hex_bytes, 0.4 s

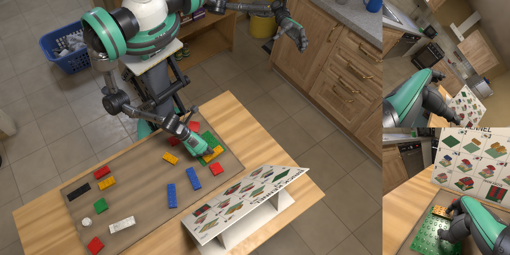R 30 1069 533, 36 88 31, 60 4 -80, 28, tips 15 18 124, 13 79 127, 6 43 74, -10 40 66, -22 39 59. L 373 825 881, -43 2 -90, -90 -2 43, 96, tips 15 12 123, 21 -106 124, 4 -106 125, -13 -107 122, -28 -104 102. Base. Camera 2014, -3 86 50, 100 4 0

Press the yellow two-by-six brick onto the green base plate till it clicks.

7EE8BB82D800800800BA480080080080F7D77F1800800800800800800800800800800800800800800800000800800800800800800800800800800800800800800800800800800
